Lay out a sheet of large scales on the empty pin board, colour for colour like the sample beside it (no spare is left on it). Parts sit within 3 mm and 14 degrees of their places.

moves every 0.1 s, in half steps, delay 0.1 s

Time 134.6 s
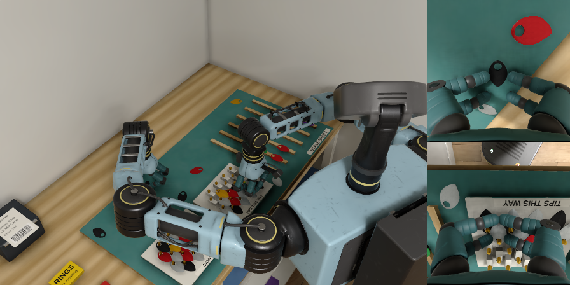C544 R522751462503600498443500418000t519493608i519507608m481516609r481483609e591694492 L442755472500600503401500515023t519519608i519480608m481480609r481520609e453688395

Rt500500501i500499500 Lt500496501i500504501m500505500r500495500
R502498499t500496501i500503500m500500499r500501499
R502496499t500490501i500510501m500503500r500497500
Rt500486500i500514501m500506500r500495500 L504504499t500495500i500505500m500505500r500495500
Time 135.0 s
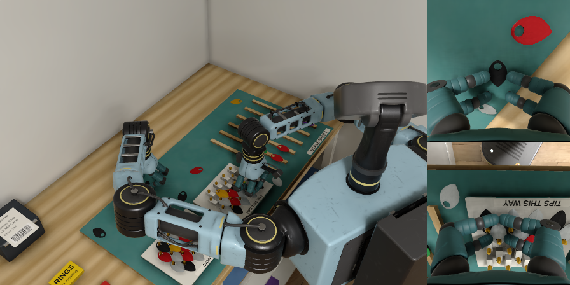C544 R522751462503600498443500418000t519493609i519508608m481516609r481483609e591694492 L442755472500600503401500515019t519517609i519482609m481483609r481517609e453688395

R503492500i500512501 Lt500495500i500505500m500505500r500495500
R504478502500506500500t500493500 Lt500499500i500501500m500505500r500495500
R507462505501516502500m500502500 Lt500500499i500500499m500505500r500495500
R516456513501544502500 Lt500500499i500500499m500505500r500495500
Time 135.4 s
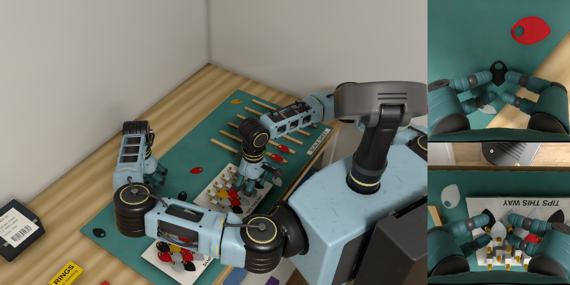C544 R522749462503600498442500418025t519479609i519521609m481521609r481479609e591694493 L442755472500600503401500515016t519516610i519483610m481488609r481512609e453688395

R527460519503572503500e530478514 Lm500505500r500495500
R533472527503596503500 Lm500505500r500495500
R534484531505608503500 Li500501500m500501499r500499499
R534492537505612503500 L504500499t500498499i500504498m500502497r500498497
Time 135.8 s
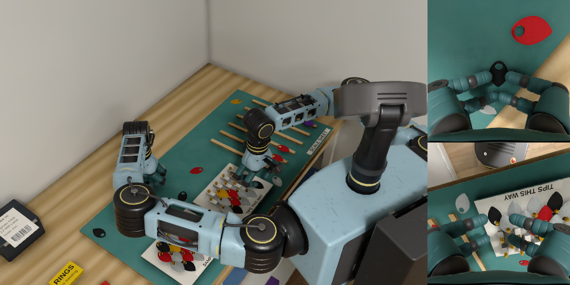C544 R525743465501600499420500440028t519478609i519522609m481522609r481478609e595691494 L442755472501600503401500515017t518516608i519483608m481493609r481507609e453688395

R534498540506614500500 L504498499
R533500542506614500500 L504492499t500497499m500503498r500497498
R535500544506616498500e535494510 L504484499
R536500545506616498500e531490508 L507466499500502500500
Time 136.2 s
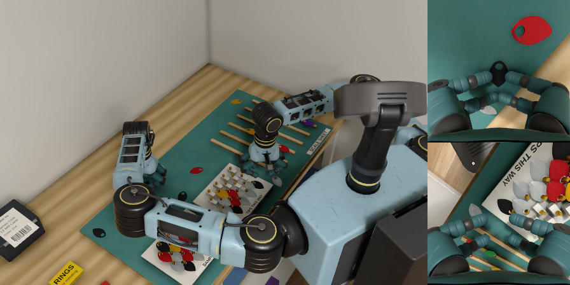C544 R530743471500600502400500497028t519478609i519522609m481522609r481478609e602691497 L442755472501600503401500515016t518516609i519484608m481493608r481506608e453688395

R537500550506616498500 L514450498500510500500
R538500551506614498500 L544436499500530500500
R540500556506614495500 L577432498500552500500
R541500557506614495500 L614446498500576500500
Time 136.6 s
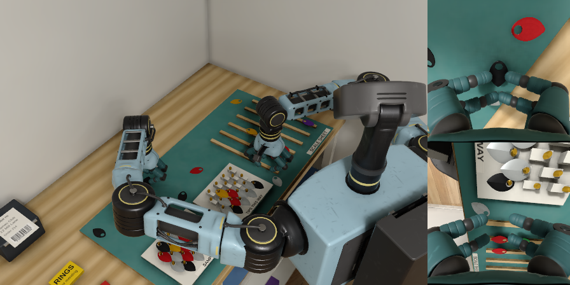C544 R535743479503600504418500557028t519478609i519522609m481522609r481478609e607690498 L444749472501600503402500520016t518516609i519483608m481494608r481506608e453686394

R543500560505616493500 L638466495500594500500
R546500560503616495500 L651484492500606500500e507488518
R549500561502614493500e538496504 L657494490499610498500
R551500559500612494500 L658498489499612498500
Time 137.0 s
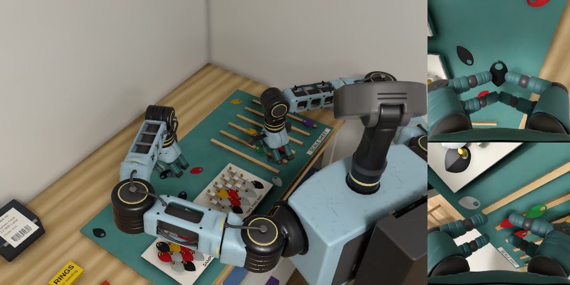C544 R541743488508600503467500594028t519478609i519522609m481522609r481478609e612690499 L462742472502600503421499561016t519516609i519483608m481494608r481506608e453684394

R551500557500608494500 L657500487499612498500
R548502554500600494500 L653500485499612498500
R545504546500588494500 L650500485499612498500
R537506537499572496500 L645500485499610498500
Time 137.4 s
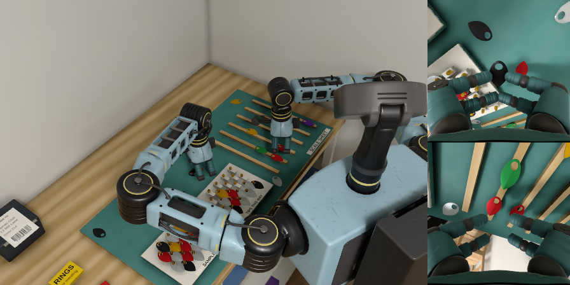C544 R549743497511599497525500597028t519478609i519522609m481522609r481478609e619690500 L487742471503600501469500595016t518516609i519483608m481494608r481506608e455682400

R531508527500556497500 L637500485499608498500
R520510517499536498500 L623502484499598498500
R512510508 L607506487500586497500e537496553
R504508502e502500499 L583512490502566499500e531500542
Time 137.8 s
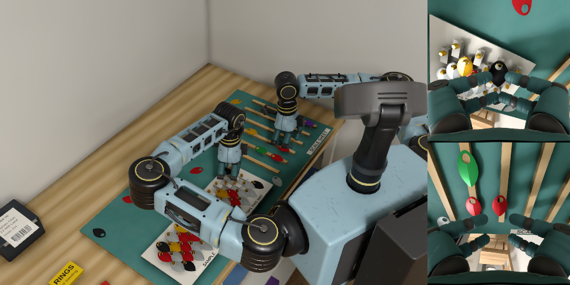C544 R554744503511599492557500582028t519478609i519522609m481522609r481478609e624691500 L508742470503600499527501596016t518516609i519483608m481494608r481506608e460683410

R502506499 L559518492502550499500
L537518494
L517516496
L506512498500506500500
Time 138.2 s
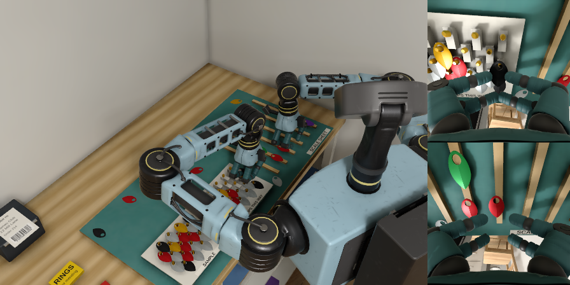C544 R554746503511599491559500580028t519478609i519522609m481522609r481478609e624691499 L520744469502600498556500583016t519516609i519483608m481494608r481506608e464683416

hold
hold
hold
hold
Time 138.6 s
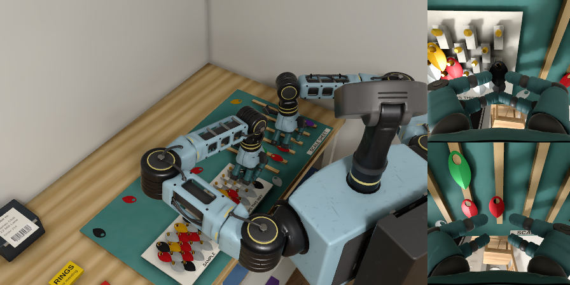C544 R554746503511599491559500581028t519478609i519522609m481522609r481478609e624691500 L520746469502600498558500581016t519516609i519483608m481494608r481506608e465683417

hold
hold
R497498497
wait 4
R502520493504500505500t500498500i500502500m500502500r500498500 L502502496
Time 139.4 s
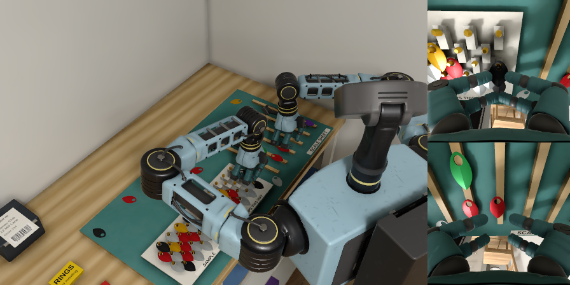C544 R554746503511599491559500581028t519478609i519522609m481522609r481478609e624691499 L520746469502600498558500581016t519516609i519483608m481494608r481506608e465683417

R502538490506500508500 L503506495
R502546490i500502500m500502500 L503512495
R501540492 L502516496
R499528496r500499500 L500516497
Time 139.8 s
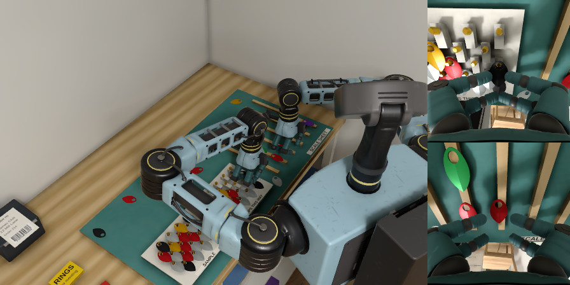C544 R554751502508599494559500581031t519476609i519524609m481524609r481476609e626693499 L521747468502600498558500581016t519516609i519483608m481494608r481506608e465684417

R500520497 L499514498
R503510503 L499510498
R505504506
R508500509
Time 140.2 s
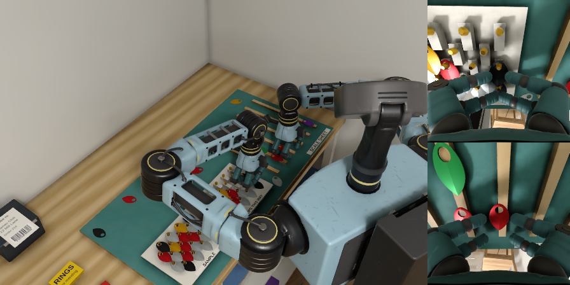C544 R554754502508599494559500581032t519476609i519524609m481524609r481476609e626695499 L521750468502600498558500581016t519516609i519483608m481494608r481506608e465685417

R508500506 L502500499
R505498503
hold
R499494498
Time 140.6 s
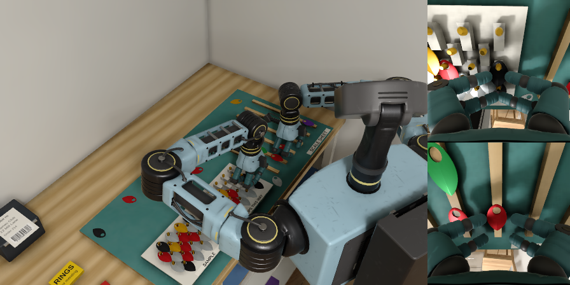C544 R555754504508600494559500580032t519476609i519524609m481524609r481476609e627695499 L521750468502600498558500581016t518516609i519483608m481494608r481506608e465685417

R495492497 L500498497
hold
hold
hold
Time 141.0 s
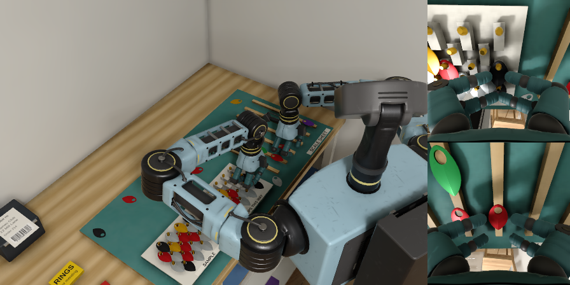C544 R554753504508600494559500581032t519476609i519524609m481524609r481476609e626695499 L521750468502600498558500581016t518516609i519483608m481494608r481506608e465685417

hold
Rt500505500i500495500m500495500r500505500 Li500503499m500502499r500498499
L500498497t500499500i500501500m500501500r500499500
Rt500505500i500495500m500495500r500505500 L500496497t500501500i500499500m500499500r500501500
Rt500505500i500495500m500495500r500505500 L499492498500498500500t500504500i500497500m500497500r500503500
Rt500505500i500495500m500495500r500505500 L496478498500494500500t500506500i500494500m500495500r500505500
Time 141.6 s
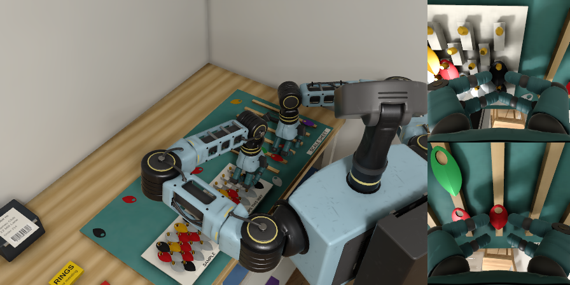C544 R554753504508600494559500581023t519481609i519520609m481520609r481480609e626695499 L521749468502600498558500581016t519516609i519483609m481493609r481507609e465685417

Rt500501500i500499500m500495500r500505500 L489464499500482500500t500506500i500494500m500486500r500514500
Rt500498500m500495500r500505500 L467462499500456500500t500503500i500497500r500513500
Rm500495500r500505500 L442468500500426500500m500490500
Ri500501500m500495500r500505500 L421480499500402500500r500505500
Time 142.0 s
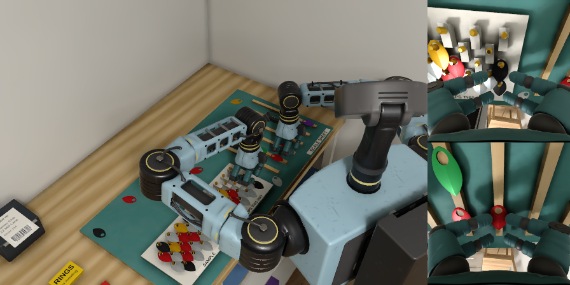C544 R554753504508600494559500581017t519483609i519517609m481514609r481485609e626695499 L519745468503600498551500586028t518522609i519478609m481483609r481517609e464683415

Rm500495500r500505500 L411488500500390500500
Rm500495500r500505500 L405494499500384500500
Rm500495500r500505500 L401496501500382500500e472494448
Rm500495500r500505500 L398498500500382500500
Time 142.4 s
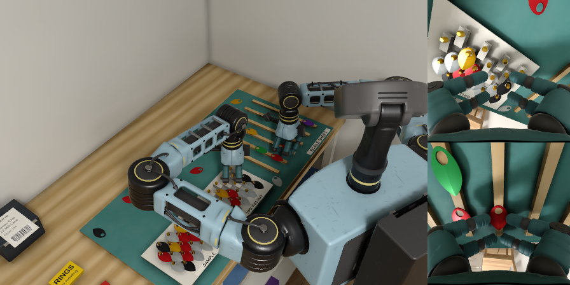C544 R554753504508600494559500581020t519481609i519518609m481509609r481491609e626695499 L506743468504600500498500600028t518522609i519478609m481478609r481522609e458683407

Rt500501500i500498499m500499499r500501499 L394498499500382500500
R500496497t500503499i500495498m500498497r500502497 L392500497498382501500
R500494497 L390500497498382501500
R502488499i500496498m500497497r500503497 L387500494500382503500
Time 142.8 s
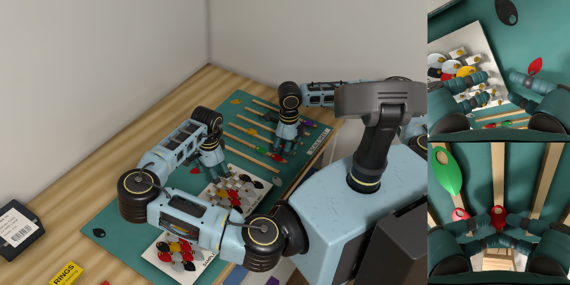C544 R554753503508600494559500581018t519482609i519517608m481507609r481493609e626695499 L489743468504600502438501578028t518522609i519478609m481478609r481522609e454682398

R500482497t500502499i500497499m500497498 L386498492500382503500
R496468493r500503499 L385498488501382502500
R486458483 L385498485501382502500e490498464
R463452460t500502499 L384500481501382502500
